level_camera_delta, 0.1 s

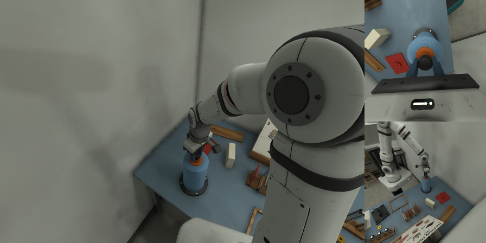R 58 579 375, -1 100 1, -74 0 -68, 34. Base. Camera 829, 0 71 70, 100 0 0

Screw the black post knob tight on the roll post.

R501500498500556500495 B500500500
